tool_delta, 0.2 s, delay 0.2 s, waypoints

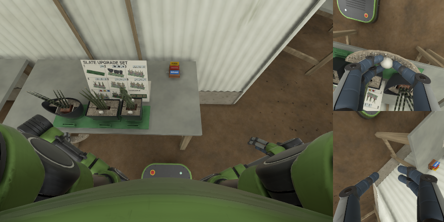R 468 774 172, -29 84 45, -75 -49 44, 41, tips 0 -30 145, 12 28 147, -12 29 147. L -525 711 188, 5 99 12, -99 6 -12, 16, tips 0 16 145, 12 -19 146, -12 -15 146. Base. Camera 943, 0 90 44, 100 1 0

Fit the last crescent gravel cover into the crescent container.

R499508503501501499501t500500500i500501500m500500500 L494506504501501501486t500488495i500511496m500510496 B565570499
